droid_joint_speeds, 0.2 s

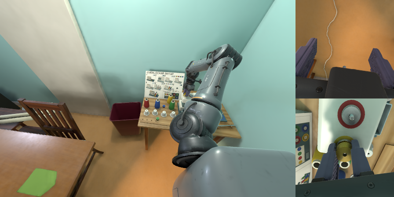R joints 49 132 -113 76 -39 37 29, -137 -789 200, 0 0 -100, -30 95 0, 25. L joints 15 -9 -29 82 -1 -99 32, 463 -7 9, 0 0 -100, 0 -100 0, 94. Torso joints 411. Base. Head -86 44. Camera 166 -82 799, 5 -72 -69, -100 -7 0

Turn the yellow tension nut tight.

[0.45, 0.07, 0.18, -0.11, -0.66, -0.25, 1.67, 1.00, 0.01, 0.00, 0.00, -0.01, 0.00, 0.00, 0.00, 0.00, 0.000, 0.000, 0.000, 0.00, 0.00, 0.00]
